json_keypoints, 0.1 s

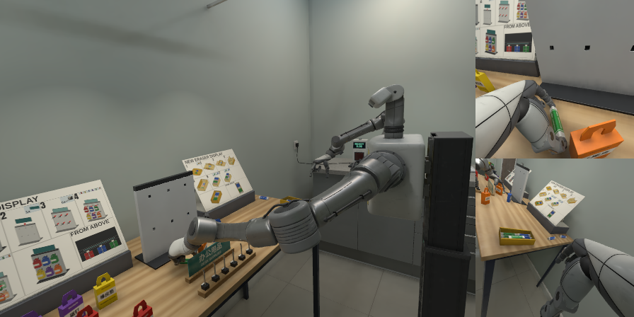R 482 -473 127, 5 20 -98, 86 49 15, 61, tips 10 -2 134, 16 104 135, 7 47 80, -11 43 71. L 699 526 17, 23 -42 -88, -86 -52 3, 41, tips 12 -11 134, 17 -90 135, 7 -47 71, -11 -44 63. Base. Camera 1 1124 553, 57 -81 -17, -82 -56 -7
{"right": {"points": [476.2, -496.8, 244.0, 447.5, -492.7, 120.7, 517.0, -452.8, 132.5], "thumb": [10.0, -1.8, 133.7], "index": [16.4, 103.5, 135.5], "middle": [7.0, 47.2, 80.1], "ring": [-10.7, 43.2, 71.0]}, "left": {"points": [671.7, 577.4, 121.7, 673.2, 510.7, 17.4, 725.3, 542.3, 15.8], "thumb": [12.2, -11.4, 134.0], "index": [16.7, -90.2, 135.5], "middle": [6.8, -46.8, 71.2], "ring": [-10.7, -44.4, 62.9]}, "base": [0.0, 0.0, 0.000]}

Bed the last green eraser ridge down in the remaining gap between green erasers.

{"right": {"points": [476.4, -496.7, 244.0, 447.6, -492.7, 120.6, 517.3, -452.6, 132.5], "thumb": [9.7, -1.6, 134.1], "index": [16.4, 104.0, 135.6], "middle": [7.0, 47.2, 80.2], "ring": [-10.7, 43.1, 71.0]}, "left": {"points": [671.8, 577.1, 121.0, 679.8, 514.3, 16.5, 719.2, 538.1, 15.3], "thumb": [12.1, -22.6, 133.1], "index": [16.9, -80.2, 134.8], "middle": [6.8, -47.8, 68.7], "ring": [-10.7, -45.5, 60.4]}, "base": [0.1, 0.0, 0.000]}
